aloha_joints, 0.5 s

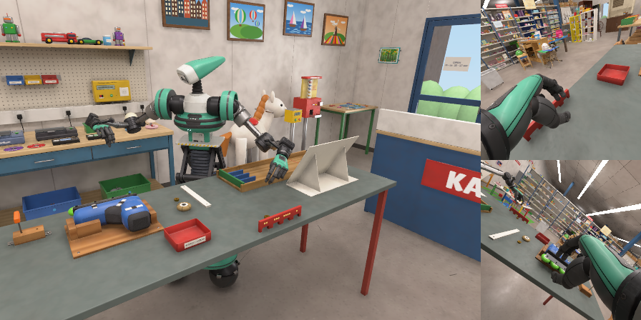R joints -18 54 38 105 123 -71 -63, 401 -370 243, 35 47 -81, 47 66 59, 33, tips 15 23 124, 24 71 125, 6 71 125, -10 40 66, -21 39 60. L joints 13 45 20 82 74 -58 -7, 544 493 164, 35 -41 -84, -93 -21 -29, 32, tips 15 -23 125, 23 -70 125, 6 -70 125, -10 -40 66, -22 -39 60. Torso joints 339. Base. Camera 1808 579 697, -93 -16 -33, -17 98 2
[0.222, 0.786, 0.350, 1.436, 1.287, -1.013, -0.129, 0.33, 0.015, -0.023, 0.125, 0.023, -0.070, 0.125, 0.006, -0.070, 0.125, -0.010, -0.040, 0.066, -0.022, -0.039, 0.060, -0.316, 0.940, 0.664, 1.834, 2.142, -1.246, -1.094, 0.35, 0.015, 0.023, 0.124, 0.024, 0.071, 0.125, 0.006, 0.071, 0.125, -0.010, 0.040, 0.066, -0.021, 0.039, 0.060, 0.339, 0.000, 0.000, 0.000]

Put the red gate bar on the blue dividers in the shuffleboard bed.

[0.490, 0.780, 0.143, 1.175, 0.974, -0.951, 0.274, 0.35, 0.015, -0.023, 0.125, 0.023, -0.071, 0.125, 0.006, -0.071, 0.125, -0.010, -0.040, 0.066, -0.021, -0.040, 0.060, -0.315, 0.940, 0.663, 1.833, 2.142, -1.246, -1.094, 0.35, 0.015, 0.023, 0.124, 0.023, 0.071, 0.125, 0.006, 0.071, 0.125, -0.010, 0.040, 0.065, -0.021, 0.039, 0.059, 0.339, 0.000, 0.000, 0.000]
